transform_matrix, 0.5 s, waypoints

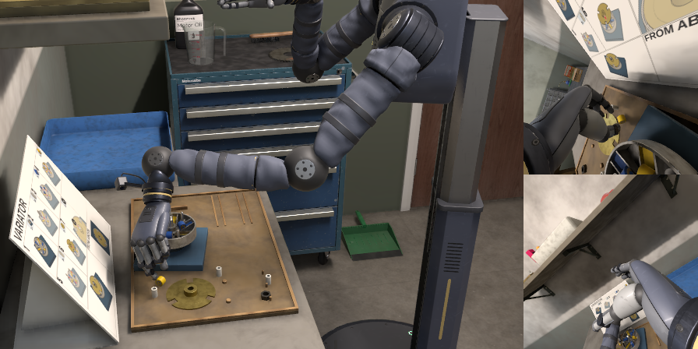R 426 53 1419, 21 97 -11, 96 -19 19, 96, tips 15 -12 123, 21 106 124, 4 106 125, -13 107 122, -28 104 102. L 562 460 949, -29 13 -95, -27 -96 -5, 12, tips 14 -27 125, 15 -66 125, 6 -43 74, -10 -40 66, -21 -39 59. Camera 218 1548 1769, 10 -88 -47, -99 -11 0
right matrix: -0.163 0.964 0.211 0.426 0.144 -0.189 0.971 0.053 0.976 0.189 -0.108 1.419; gripper: 0.096; thumb: 0.015 -0.012 0.123; index: 0.021 0.106 0.124; middle: 0.004 0.106 0.125; ring: -0.013 0.107 0.122; little: -0.028 0.104 0.102
left matrix: 0.916 -0.271 -0.295 0.562 -0.242 -0.961 0.131 0.460 -0.319 -0.049 -0.946 0.949; gripper: 0.012; thumb: 0.014 -0.027 0.125; index: 0.015 -0.066 0.125; middle: 0.006 -0.043 0.074; ring: -0.010 -0.040 0.066; little: -0.021 -0.039 0.059

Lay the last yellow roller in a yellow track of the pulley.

right matrix: -0.163 0.964 0.211 0.426 0.144 -0.189 0.972 0.053 0.976 0.189 -0.108 1.418
left matrix: 0.913 -0.285 -0.293 0.564 -0.255 -0.957 0.136 0.460 -0.319 -0.049 -0.947 0.930; thumb: 0.015 -0.027 0.125
